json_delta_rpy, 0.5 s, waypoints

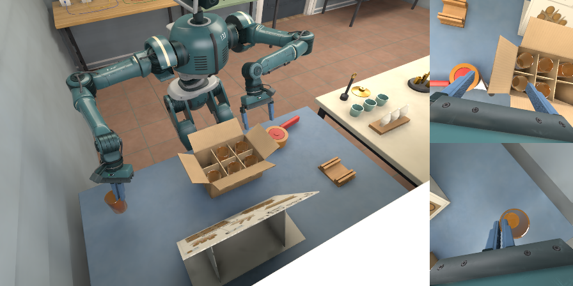R 422 -594 130, 31 -21 -93, -56 -83 0, 6. L 464 0 199, 42 -6 -91, -14 -99 0, 110. Base. Camera 983 -549 891, -57 36 -74, 56 83 -2

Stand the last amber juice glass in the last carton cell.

{"right": {"position": {"x": 2.7, "y": 116.7, "z": 120.3}, "rotation": {"roll": -0.7, "pitch": 0.6, "yaw": 10.2}, "grip": 0.00}, "left": {"position": {"x": -0.2, "y": -0.1, "z": 0.0}}, "base": {"forward": 0.0, "left": -0.1, "turn_left": 0.0}}
